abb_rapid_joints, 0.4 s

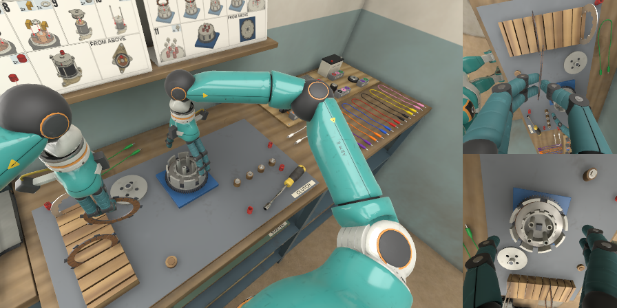R joints 141 52 -99 78 -63 87 39, 577 -104 140, -2 -1 -100, -97 -23 2, 126, tips 0 -75 145, 12 74 146, -12 74 147. L joints 143 71 -77 103 -62 97 55, 470 138 252, 8 -9 -99, 97 -20 9, 0, tips 0 8 145, 12 -7 146, -12 -8 146. Torso joints 344. Base. Camera 130 133 692, 50 -47 -73, -60 -79 9
T_ROB_R: MoveAbsJ [140.9,52.0,-98.5,78.4,-63.4,86.8,38.8], vmax, fine, tool0;
T_ROB_R: g_MoveTo 126.1;
T_ROB_R: Set_thumb [0.0,-75.4,145.0];
T_ROB_R: Set_index [11.5,74.5,146.4];
T_ROB_R: Set_middle [-11.5,73.9,146.6];
T_ROB_L: MoveAbsJ [143.0,71.1,-76.7,103.0,-61.9,97.2,55.1], vmax, fine, tool0;
T_ROB_L: g_MoveTo 0.0;
T_ROB_L: Set_thumb [0.0,7.9,145.1];
T_ROB_L: Set_index [11.5,-7.4,146.5];
T_ROB_L: Set_middle [-11.5,-8.3,145.9];
Set_torso [344.5];
Set_base [0.0,0.0,0.0];

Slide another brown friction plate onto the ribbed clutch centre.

T_ROB_R: MoveAbsJ [140.8,52.4,-98.3,78.7,-63.4,86.4,38.8], vmax, fine, tool0;
T_ROB_R: g_MoveTo 125.9;
T_ROB_R: Set_thumb [0.0,-75.3,145.1];
T_ROB_R: Set_index [11.5,74.3,146.5];
T_ROB_R: Set_middle [-11.5,73.8,146.7];
T_ROB_L: MoveAbsJ [136.5,72.8,-71.5,104.0,-64.8,86.5,33.2], vmax, fine, tool0;
T_ROB_L: Set_thumb [0.0,-0.3,141.6];
T_ROB_L: Set_index [11.5,-0.6,143.7];
T_ROB_L: Set_middle [-11.5,-2.9,143.5];
